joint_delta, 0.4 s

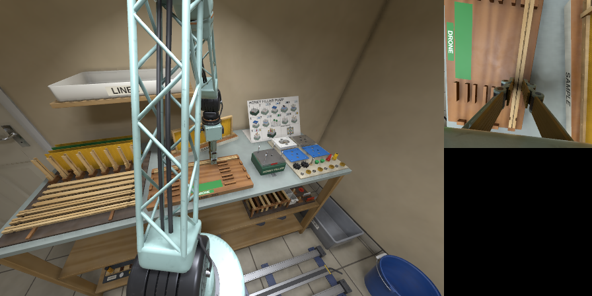R joints 111 23 129 0 28 -111, -170 -516 57, 0 0 -100, -2 -100 0, 25. Torso joints 35. Base. Head -106 37. Camera -44 126 629, -22 -77 -60, -96 27 0

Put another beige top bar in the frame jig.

R498485497500518502511
